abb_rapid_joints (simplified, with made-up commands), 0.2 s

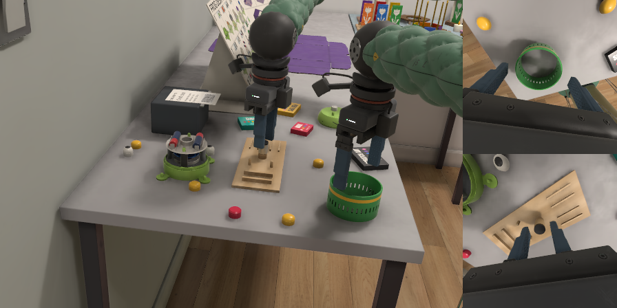R joints 86 34 -95 105 -96 84 -78, 741 -57 51, 0 0 -100, -51 -86 0, 36. L joints 90 45 -99 126 84 -83 38, 598 118 77, 0 0 -100, -69 -72 0, 108. Torso joints 610. Camera 862 858 474, -6 -89 -45, -100 4 4
T_ROB_R: MoveAbsJ [85.8,34.3,-94.8,105.3,-95.9,83.7,-78.0], v10, fine, tool0;
T_ROB_R: g_MoveTo 36.5;
T_ROB_L: MoveAbsJ [90.5,45.3,-99.1,126.4,84.5,-82.7,37.5], v10, fine, tool0;
T_ROB_L: g_MoveTo 108.3;
Set_torso [609.7];

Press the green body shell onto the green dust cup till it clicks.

T_ROB_R: MoveAbsJ [85.5,34.3,-94.9,105.3,-96.2,83.5,-78.0], v30, fine, tool0;
